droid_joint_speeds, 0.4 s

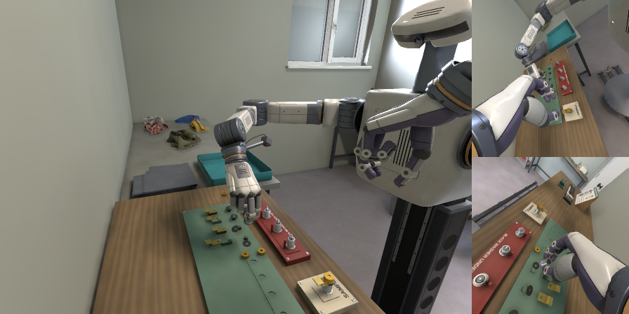R joints 87 39 -89 96 109 -59 -39, 525 -57 97, 1 0 -100, 1 100 0, 13, tips 15 32 124, 25 58 126, 6 60 125, -10 41 61, -21 40 56. L joints 71 52 -28 122 111 -99 -4, 380 180 292, 0 0 -100, -23 97 0, 25, tips 15 -27 124, 24 -67 125, 6 -67 125, -10 -40 66, -21 -39 59. Torso joints 657. Base. Camera 740 439 457, -32 -88 -35, -94 34 0

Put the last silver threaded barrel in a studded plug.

[-0.07, 0.66, 0.04, 0.53, 0.05, -0.04, -0.15, 1.00, 0.000, 0.000, 0.000, 0.000, 0.000, 0.000, 0.000, 0.000, 0.000, 0.000, 0.000, 0.000, 0.000, 0.000, 0.000, -0.03, 0.01, 0.00, 0.02, -0.01, 0.02, -0.01, 0.74, 0.000, 0.000, 0.000, 0.000, 0.000, 0.000, 0.000, 0.000, 0.000, 0.000, 0.000, 0.000, 0.000, 0.000, 0.000, 0.009, 0.000, 0.000, 0.000]
